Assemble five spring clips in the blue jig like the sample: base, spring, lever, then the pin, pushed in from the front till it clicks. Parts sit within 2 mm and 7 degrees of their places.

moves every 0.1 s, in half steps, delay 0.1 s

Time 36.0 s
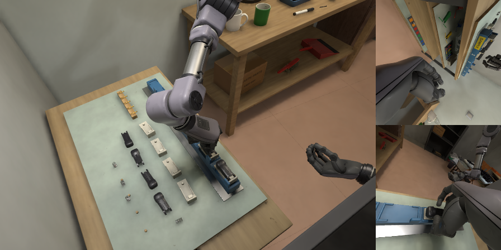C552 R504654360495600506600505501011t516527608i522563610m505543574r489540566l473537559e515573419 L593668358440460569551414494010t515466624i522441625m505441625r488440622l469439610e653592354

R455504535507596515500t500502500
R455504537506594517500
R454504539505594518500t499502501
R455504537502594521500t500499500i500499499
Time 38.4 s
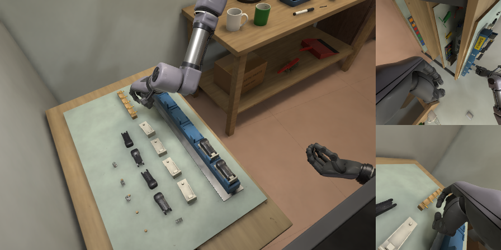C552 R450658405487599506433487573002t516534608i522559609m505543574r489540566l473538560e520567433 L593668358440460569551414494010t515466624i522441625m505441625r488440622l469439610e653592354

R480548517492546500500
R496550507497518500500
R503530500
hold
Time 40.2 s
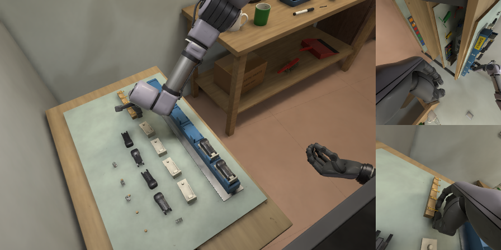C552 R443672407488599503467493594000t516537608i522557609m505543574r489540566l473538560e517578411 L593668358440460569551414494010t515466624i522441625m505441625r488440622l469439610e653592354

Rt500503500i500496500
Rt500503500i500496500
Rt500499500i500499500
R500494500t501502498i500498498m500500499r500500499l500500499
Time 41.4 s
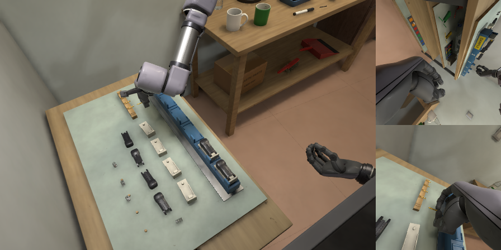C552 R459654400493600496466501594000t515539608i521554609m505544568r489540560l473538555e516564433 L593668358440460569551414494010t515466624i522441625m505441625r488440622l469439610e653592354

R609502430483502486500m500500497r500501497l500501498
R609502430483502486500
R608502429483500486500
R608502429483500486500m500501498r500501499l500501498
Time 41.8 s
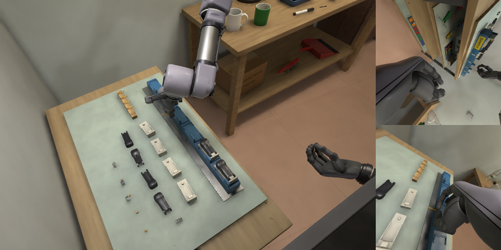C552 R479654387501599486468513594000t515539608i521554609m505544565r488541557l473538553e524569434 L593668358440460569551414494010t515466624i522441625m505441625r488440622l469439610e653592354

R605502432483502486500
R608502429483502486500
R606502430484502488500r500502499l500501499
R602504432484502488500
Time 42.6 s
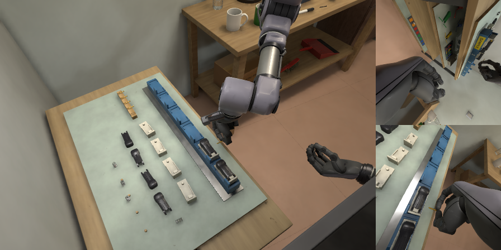C552 R522658358518592464475539588000t515539608i521554609m505545563r488543555l472540550e562587420 L594668358440460569551414494010t515466624i522441625m505441625r488440622l469439610e653592354

R499512499
R499502501
hold
hold
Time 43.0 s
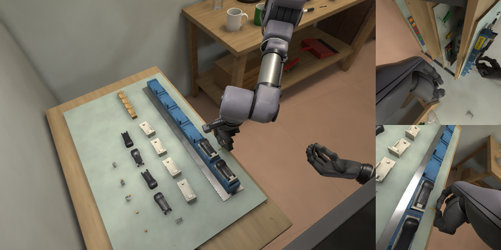C552 R522661357519591464475540588000t515539608i521554609m505545563r488543555l472540550e562587419 L593668358440460569551414494010t515466624i522441625m505441625r488440622l469439610e653592354

R499500499503500494500
R496500496507498490500
R493498496508496489500
R494498494507496487500
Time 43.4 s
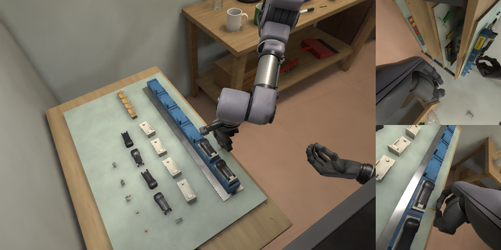C552 R522661356523591467475538589000t515539608i521554609m505545563r488543555l472540550e560587418 L593668358440460569551414494010t515466624i522441625m505441625r488440622l469439610e653592354

R493500496505498489500
R491500494504498493500
R491500494
R491500494501500499500
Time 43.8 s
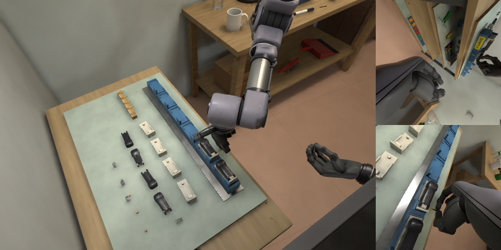C552 R521661356530591471476537590000t515539608i521554609m505545563r488543555l472540550e555588415 L593668358440460569551414494010t515466624i522441625m505441625r488440622l469439610e653592354

hold
hold
hold
hold
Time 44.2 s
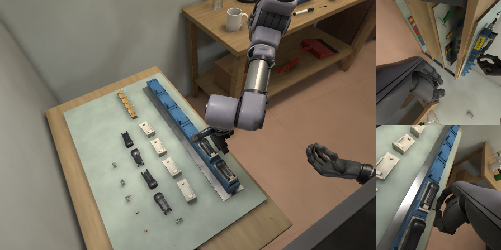C552 R520661355530591471477536590000t515539608i521554609m505545563r488543555l472540550e553589414 L593668358440460569551414494010t515466624i522441625m505441625r488440622l469439610e653592354

hold
R497500497
R491500494
R490500493
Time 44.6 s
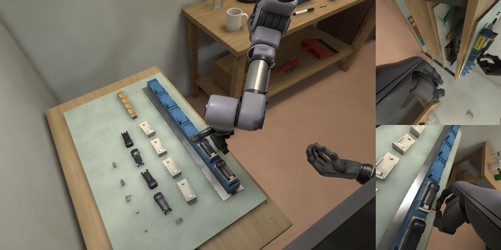C552 R519661354530591471477536590000t515539608i521554609m505545563r488543555l472540550e553589413 L593668358440460569551414494010t515466624i522441625m505441625r488440622l469439610e653592354

R491500494
R493500496
R493498496
hold
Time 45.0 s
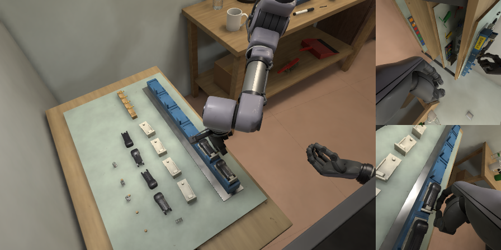C552 R518661354530591471477536590000t515539608i521554609m505545563r488543555l472540550e552589413 L593668358440460569551414494010t515466624i522441625m505441625r488440622l469439610e653592354

hold
Rt501504498i499495497
Rt500501499i500498499
Rt500499500i500501500
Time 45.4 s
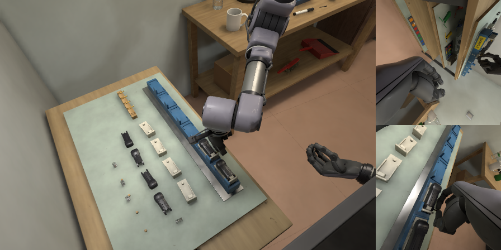C552 R518661354530591471477536590000t515539608i521554609m505545563r488543555l472540550e551589413 L593668358440460569551414494010t515466624i522441625m505441625r488440622l469439610e653592354

hold
Rt500499500i500502500
Rt500497500i500504500m500499503r500499503l500499502
Rm500500506r500497506l501498505
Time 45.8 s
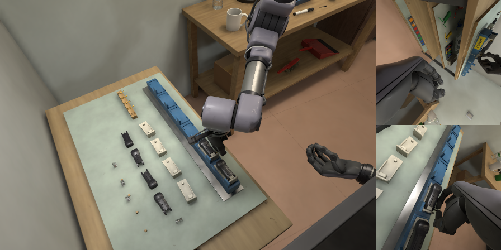C552 R518661354530591471477536590000t515538608i522555609m505545563r488543555l472540550e551589413 L593668358440460569551414494010t515466624i522441625m505441625r488440622l469439610e653592354

Rm500498507r500497506l501497506
R501500501t500498500i500501500m500500506r500498506l500498505
R507500504t500495500i500504500m500500505r500499505l500500504
R514500505t501492501i501508500
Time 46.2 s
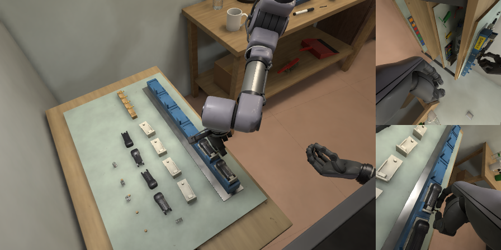C552 R518661354530591471477536590002t515534608i522559609m505543572r489540564l473537557e552589413 L593668358440460569551414494010t515466624i522441625m505441625r488440622l469439610e653592354

R521496498500498494500t500490502i501510501m500500502r500500502
R524494487500496492500t500493501m500500501l500500501
R519494480t500496500i500503500
R514498480
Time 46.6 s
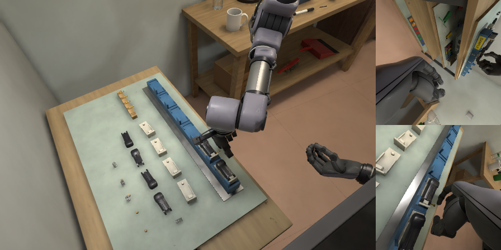C552 R522660353533590471476537590016t515525609i523568610m505543574r489540566l473538559e554589412 L593668358440460569551414494010t515466624i522441625m505441625r488440622l469439610e653592354

R508500489
hold
hold
R494498497501500499500
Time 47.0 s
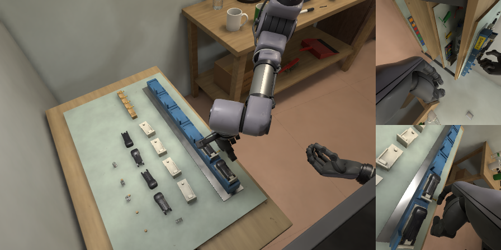C552 R524660351534590472476537590016t515524609i523568610m505544574r489540566l473538559e556590410 L593668358440460569551414494010t515466624i522441625m505441625r488440622l469439610e653592354

R489496495
R486498492
R487502493
R487502490
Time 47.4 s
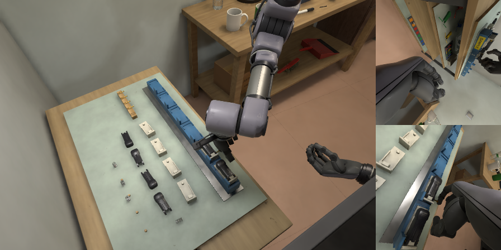C552 R522659350534590472477537590017t515524609i523568610m505544574r489540566l473538559e554590408 L593668358440460569551414494010t515466624i522441625m505441625r488440622l469439610e653592354

R484498488
R481498488
R479496488
R479494488
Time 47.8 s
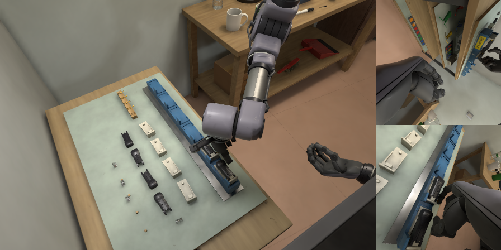C552 R520660348535590472477537590017t515524609i523569610m505544574r489540566l473538559e552590407 L594668358440460569551414494010t515466624i522441625m505441625r488440622l469439610e653592354

hold
R490498493
Ri500498499
R493498496
R504498501
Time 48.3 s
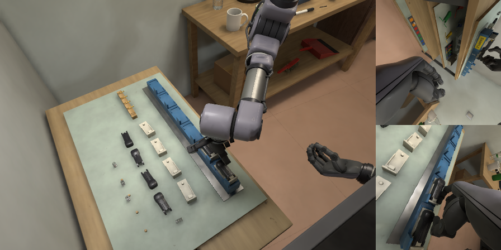C552 R519660348535590472478536590017t515524609i523569610m505544574r489540566l473538559e551591406 L594668358440460569551414494010t515466624i522441625m505441625r488440622l469439610e653592354

R513496507
R509474506500492503500
R496454496500480506500t500498500i500502500
R470466479497456514500t500496500i500505501
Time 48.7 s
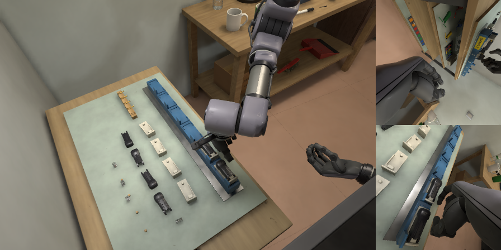C552 R520656349534590473473536589017t515524609i523568609m505544574r489540566l473538559e553590408 L593668358440460569551414494010t515466624i522441625m505441625r488440622l469439610e653592354

R453492465499434521500
R447508460499424524500i500503500
R446512461498422525500
R444514463496422527500
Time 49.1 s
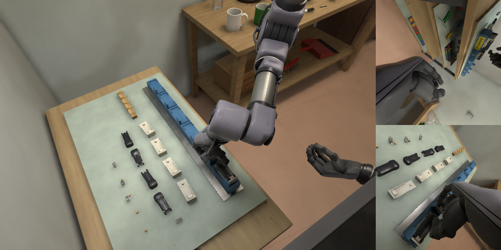C552 R511654342530595487431531565023t515520609i523572610m505544574r489540566l473538559e556592403 L593668358440460569551414494010t515466624i522441625m505441625r488440622l469439610e653592354

R446514461498420528500
R446514461498420528500
R447516463496422527500
R447520465496424527500
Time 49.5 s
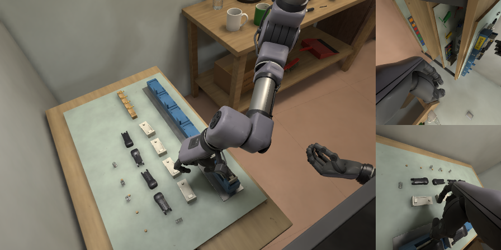C552 R499657334515599499402515515023t515520609i523573609m505544574r489540566l473538559e556592401 L593668358440460569551414494010t515466624i522441625m505441625r488440622l469439610e653592354

R450528468496426524500
R467542479497450517500
R484550490497476509500
R496538496497490503500
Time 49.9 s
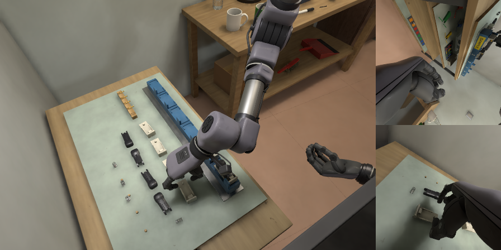C552 R489664329501600501404501472023t515520609i523573609m505544574r489540566l473538559e552591403 L593668358440460569551414494010t515466624i522441625m505441625r488440622l469439610e653592354

hold
hold
hold
R507516496
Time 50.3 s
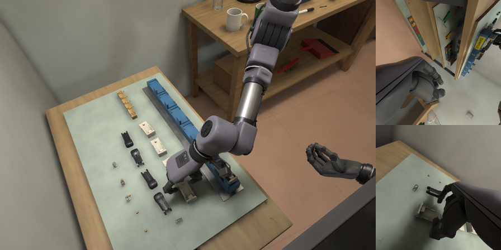C552 R489667329500600500405500470023t515520609i523573609m505544574r489540566l473538559e551591402 L593668358440460569551414494010t515466624i522441625m505441625r488440622l469439610e653592354

R511532491
R510538490
R504534496
R500520500
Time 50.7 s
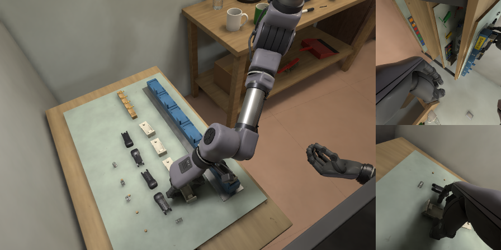C552 R491673327500600500405500470023t515520609i523573609m505544574r489540566l473538559e553592399 L593668358440460569551414494010t515466624i522441625m505441625r488440622l469439610e653592354

R500508500
hold
hold
Rt500502500i500498500
Rt500506500i499495500
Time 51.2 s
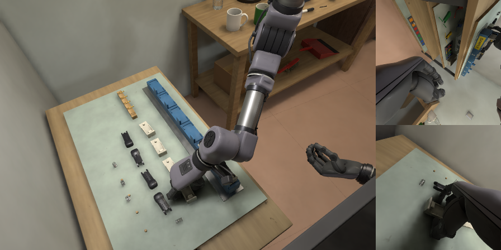C552 R491675327500600500405500470023t515520609i523573609m505544574r489540566l473538559e552592398 L593668358440460569551414494010t515466624i522441625m505441625r488440622l469439610e653592354

hold
Ri499495500
Rt500501500i499495500
Rt500497499i500499499
Rt501501498i500497498m500500499r500500499l500500499
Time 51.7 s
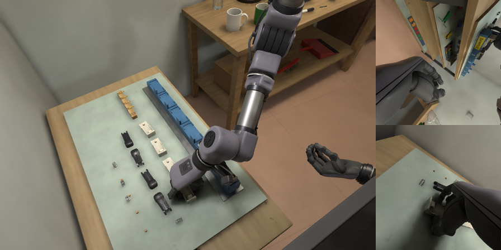C552 R491675327500600500405500470015t515525609i523567610m505544574r489540566l473538559e552592398 L593668358440460569551414494010t515466624i522441625m505441625r488440622l469439610e653592354

Rt501505498i500495497m500500497r500500497l500500497
R500494500t501507498i500494498
R500470500t500508498i499493498m500500497r500500497
R501444504t501508498m500500497r500500497l500500498
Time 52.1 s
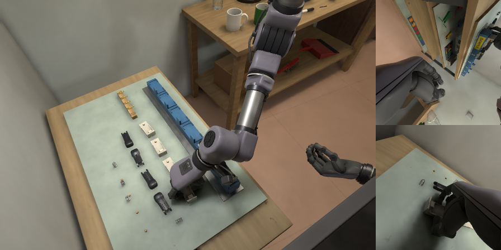C552 R491675327500600500405500470014t516525608i523565608m505544571r489540563l473538557e553592398 L593668358440460569551414494010t515466624i522441625m505441625r488440622l469439610e653592354

R503422523i499492497m500500497l500500498
R505416549500500500500m500500497r500500497l500500498
R510442582499498501500t501508498m500500497r500501497l500501498
R514476606497498500500
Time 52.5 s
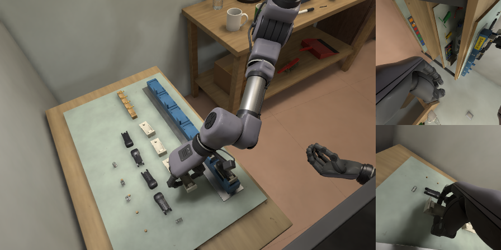C552 R491660332500600500405500470014t515526608i523565609m505544568r489540560l473538555e553590409 L593668358440460569551414494010t515466624i522441625m505441625r488440622l469439610e653592354

R516496621497498500500m500500497r500501498l500501498
R513500619497496500500
R513502616
R514504609499498499500m500501498r500501499l500501499
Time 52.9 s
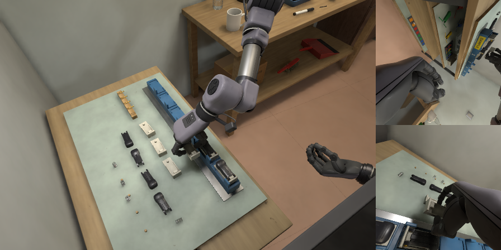C552 R494657356499600498405499468014t515526608i523565609m505544565r488541557l473539552e551579433 L593668358440460569551414494010t515466624i522441625m505441625r488440622l469439610e653592354

R513506590499498499500
R508508564
R503506531
hold
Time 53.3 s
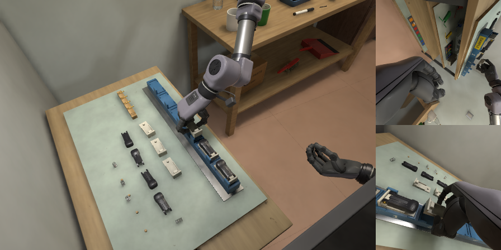C552 R496658375500600497406499466014t515526608i523565609m505545563r488542556l472540551e548566447 L593668358440460569551414494010t515466624i522441625m505441625r488440622l469439610e653592354

R500500500
hold
R500504500
R499522499499500499500
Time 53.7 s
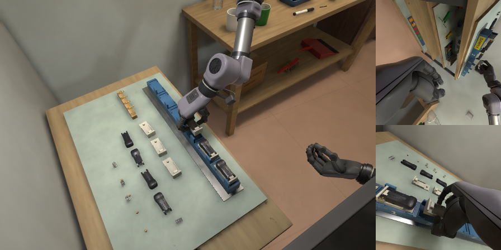C552 R496658376500600497406499466014t515526608i523565609m505545563r488542556l472540551e548565448 L593668358440460569551414494010t515466624i522441625m505441625r488440622l469439610e653592354

R497538497496502499500
R499536496
R501524499
R500512500
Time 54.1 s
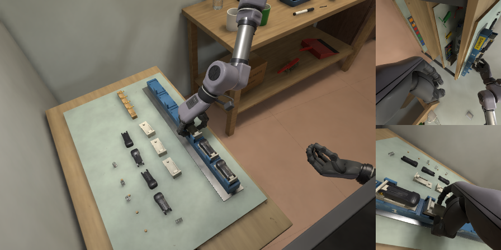C552 R496665376501600495406499467014t515526608i523565609m505545563r488542556l472540551e549569445 L593668358440460569551414494010t515466624i522441625m505441625r488440622l469439610e653592354

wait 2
Rt502506499i500493498r500501500
Rt501502499i500498499
Rt500499500i500501500r500499500
Rr500499500
Rt500499500i500501500
Rt500499500
Rt500496501i500503500
Rt500495500
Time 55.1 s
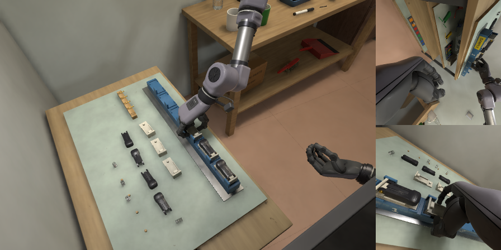C552 R496665376501600495406499467017t515524608i523567610m505545563r488542556l472540551e549570444 L593668358440460569551414494010t515466624i522441625m505441625r488440622l469439610e653592354

Rt500497500i500503500m500500501r500500501l500500501
hold
R499496499t500501500m500499505r500499504l500499503
R496468496t501501500m500500506r500499505l500499504
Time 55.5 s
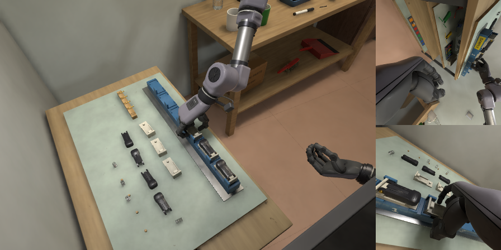C552 R496665376501600495406499467022t515520608i523571610m505545563r488542557l472540552e549570444 L593668358440460569551414494010t515466624i522441625m505441625r488440622l469439610e653592354

R486442489t501502500i500498500m500499510r500499508l501498507
R457452461503498500500t501505500i500495500r500499506
R428476428
R409492404501498501500i499495500
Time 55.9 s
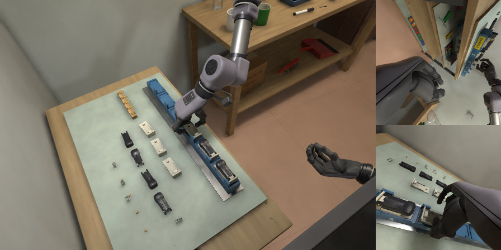C552 R492657373501600496406499467018t515522608i523569610m505543573r489540565l473537559e544567446 L593668358440460569551414494010t515466624i522441625m505441625r488440622l469439610e653592354

R405502405501498501500t500502500i500496500
R407506410504498501500
R405506408t500502500i500499500
R405504405501498501500t500503500
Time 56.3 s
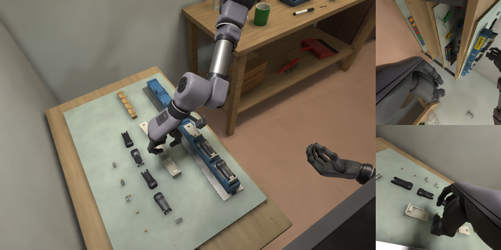C552 R473657353501600497406500465012t516526608i522563610m505543574r489540566l473537560e532577428 L593668358440460569551414494010t515466624i522441625m505441625r488440622l469439610e653592354

R408506408501498501500t500500499i500498499
R408512411503498503500t500503499i500496498m500500498r500500498l500501498
R417522416503498503500t500501500i500501500m500501500r500500501l500501500
R442538442t500502500i500499500m500500499r500501500
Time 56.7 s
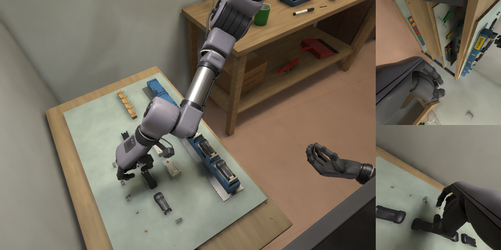C552 R451660331500600499407500464008t516529608i522560608m505543573r489540565l473538559e522584395 L593668358440460569551414494010t515466624i522441625m505441625r488440622l469439610e653592355

R474548472i500502501m500500501r500500501l500500501
R494538494
hold
hold
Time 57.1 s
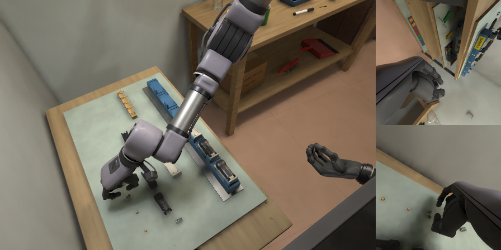C552 R445667324500600500407500463007t516530608i522562609m505544574r489540566l473538560e522584385 L593668358440460569551414494010t515466624i522441625m505441625r488440622l469439610e653592354

Ri500501500
R501504499
R506514491
R510522487
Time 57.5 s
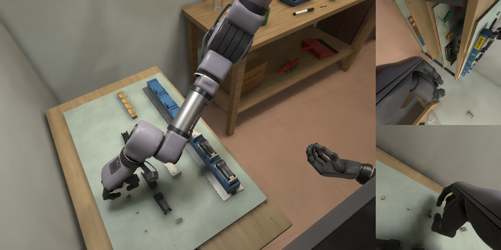C552 R445668324500600500407500463008t516530608i522563609m505544574r489540566l473538560e522585383 L593668358440460569551414494010t515466624i522441625m505441625r488440622l469439610e653592354

R508528489
R504526496
R501516499
hold
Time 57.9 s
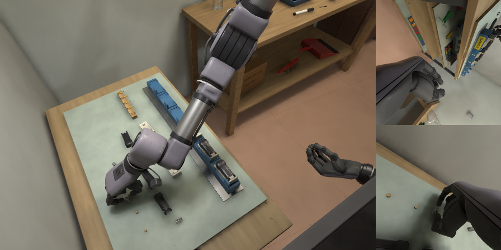C552 R447672322500600500407500463008t516530608i522563609m505544574r489540566l473538560e523585379 L593668358440460569551414494010t515466624i522441625m505441625r488440622l469439610e653592354

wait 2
Rt500503500i500497500
Rt500505500i500495500
hold
Rt500503501i500495500
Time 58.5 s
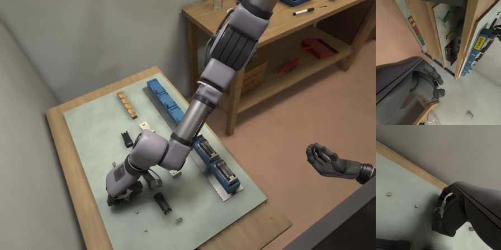C552 R447673322500600500407499463005t516533608i522561609m505544574r489540566l473538560e523585378 L593668358440460569551414494010t515466624i522441625m505441625r488440622l469439610e653592354

Ri500495500
Rt500497500i500499500
Rt500501498i500499498m500500499r500500499l500500499
Rt501504497i500497497m500500497r500500497l500500497
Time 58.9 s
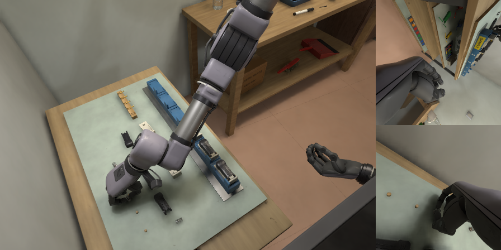C552 R447673322500600500407499463001t516534609i522557610m505544574r489540566l473538560e523585378 L593668358440460569551414494010t515466624i522441625m505441625r488440622l469439610e653592354

Rt501506498i500495497
Rm500500497r500500497
R500484500t500505499i499494498m500500497r500500497l500500498
R499456501m500500497l500500498
